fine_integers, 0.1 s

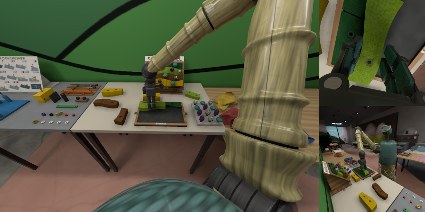R 639 -254 72, 0 0 -100, -92 40 0, 45. Base. Head -28 41. Camera 125 -40 535, 67 -35 -66, -47 -88 0
63907,-25376,7155,17255,-26236,18,4533,0,0,0,-4878,7141

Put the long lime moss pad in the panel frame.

63904,-25348,6670,17343,-26200,-82,3492,3,1,2,-4865,7138
